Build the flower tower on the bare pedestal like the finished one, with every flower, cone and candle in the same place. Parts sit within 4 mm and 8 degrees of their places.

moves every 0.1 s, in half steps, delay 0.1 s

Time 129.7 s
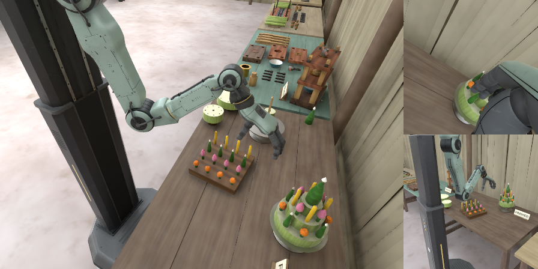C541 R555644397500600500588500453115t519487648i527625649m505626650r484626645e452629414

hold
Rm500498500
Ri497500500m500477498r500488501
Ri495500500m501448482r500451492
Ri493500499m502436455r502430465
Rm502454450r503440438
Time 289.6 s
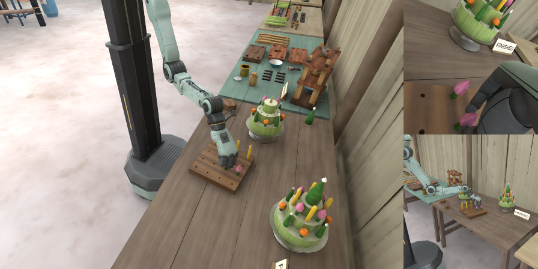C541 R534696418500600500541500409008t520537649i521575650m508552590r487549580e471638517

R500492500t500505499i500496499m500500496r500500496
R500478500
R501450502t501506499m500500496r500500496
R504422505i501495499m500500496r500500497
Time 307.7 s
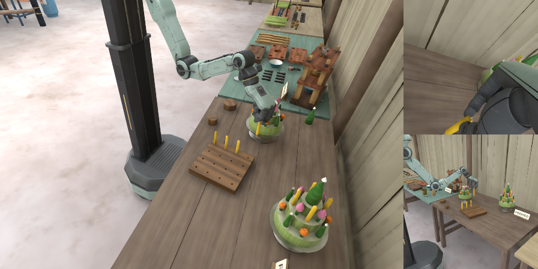C541 R570653446501600499563499422000t519542648i522569650m508553580r487549572e489632519

R560412577
R563420581m500501499r500502499
R569442588
R573470593
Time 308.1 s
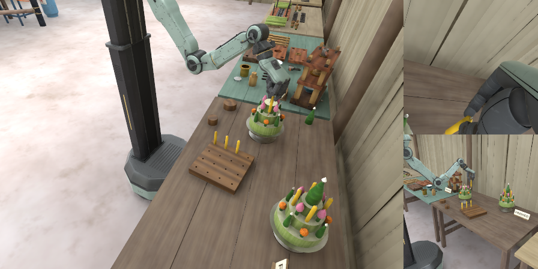C541 R583633462501600499563499422000t519543648i522569650m508553578r487550570e501626522

R569508588
R560536575
R540562550
R522572529
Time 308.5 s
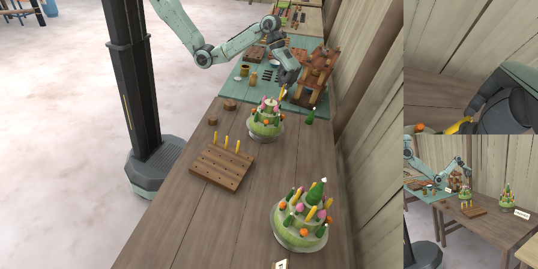C541 R598634481500600500563500422000t519543648i522569650m508554578r487551569e509623530

R509556511
R501532502
R499512498
hold
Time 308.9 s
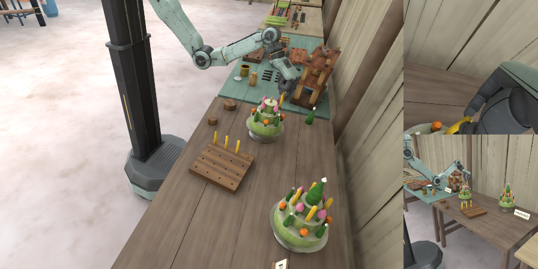C541 R602646485500600500563500423000t519543648i522569650m508554578r487551569e507626534

hold
R497504500
R496506501500500497500
R496510501
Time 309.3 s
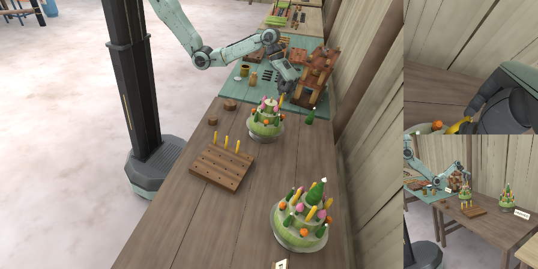C541 R601647485500600500563500423000t519543648i522569650m508554578r487551569e506626534

R498514501
R500518500
R500518500
R500518500
